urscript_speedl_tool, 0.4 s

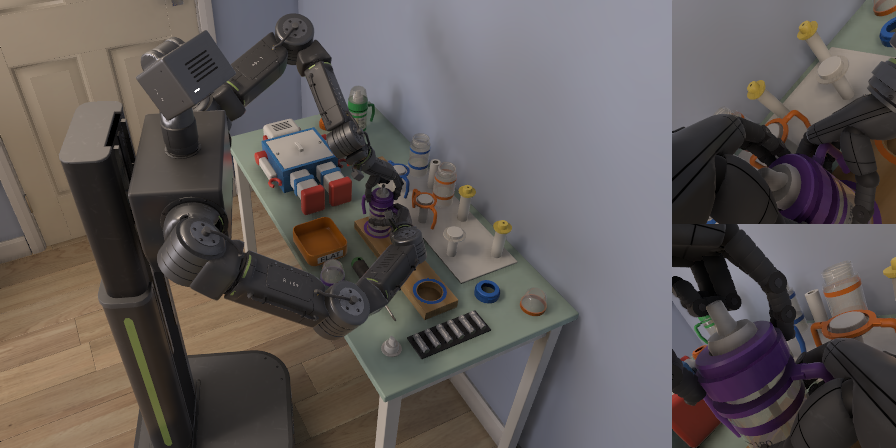R 120 1074 1223, -66 42 62, 69 0 73, 50, tips 13 6 104, 18 69 106, 4 70 106, -11 69 102, -23 65 92. L 120 1012 1222, -2 100 0, -96 -2 -26, 54, tips 13 -6 104, 20 -72 105, 5 -72 105, -8 -34 52, -17 -33 47. Base. Camera 1147, 0 67 74, 100 0 0

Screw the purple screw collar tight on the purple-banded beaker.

speedl(in_tool([0.001, 0.000, 0.001, 0.00, 0.00, 0.00]), a=5) # right
rq_move(142) # right
set_thumb([0.000, 0.000, 0.000]) # right
set_index([0.000, 0.000, 0.000]) # right
set_middle([0.000, 0.000, 0.000]) # right
set_ring([0.000, 0.000, 0.000]) # right
set_little([0.000, 0.000, 0.000]) # right
speedl(in_tool([-0.001, 0.002, 0.003, -0.02, 0.00, 1.81]), a=5) # left
rq_move(131) # left
set_thumb([0.000, 0.000, 0.000]) # left
set_index([0.000, 0.003, 0.000]) # left
set_middle([0.000, 0.000, 0.000]) # left
set_ring([0.000, 0.000, -0.004]) # left
set_little([-0.001, 0.000, -0.005]) # left
set_base([0.000, 0.000, 0.000])
